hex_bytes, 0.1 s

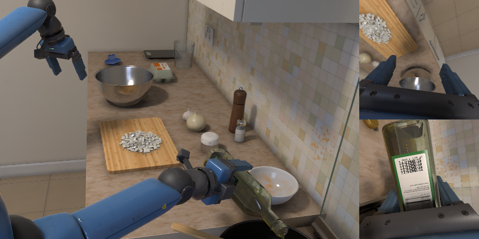R 170 507 717, 71 33 62, 32 -94 13, 66. L -338 387 1096, 18 94 31, -91 3 42, 94. Camera 637, 2 44 90, 100 -5 0

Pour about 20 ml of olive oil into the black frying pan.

800800800800800800677800800800800800800000
